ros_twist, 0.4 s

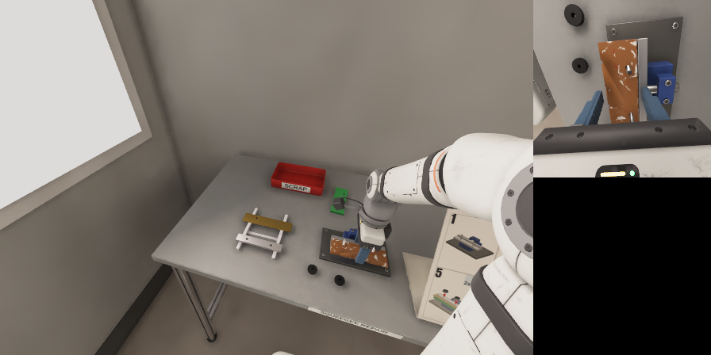R 414 -1 71, -1 0 -100, 100 -6 -1, 58. Camera 8 170 590, 78 18 -60, 23 -97 0

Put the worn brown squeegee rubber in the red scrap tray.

twist: {linear: {x: 0.001, y: 0.000, z: -0.005}, angular: {x: 0.01, y: -0.01, z: 0.00}}
gripper: {position: 0.042}
